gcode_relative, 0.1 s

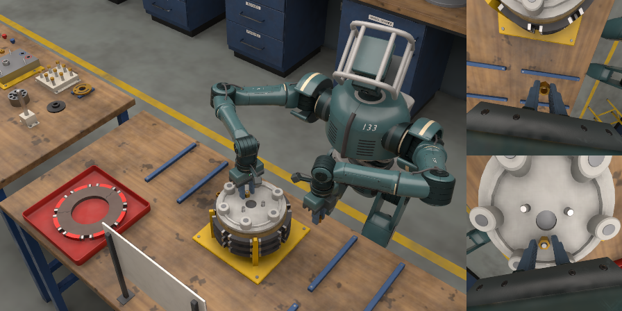R 450 -184 180, 0 0 -100, 98 -22 0, 29. L 429 86 232, 0 1 -100, -100 8 0, 18. Base. Camera 1388 624 1490, -54 -50 -68, -66 75 -3

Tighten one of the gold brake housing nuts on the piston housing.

T1 G91 G1 X0.0 Y0.0 Z0.0 A0.0 B0.0 C0.0 S30.9
T2 G91 G1 X0.0 Y0.0 Z0.0 A0.0 B0.0 C0.0 S0.0
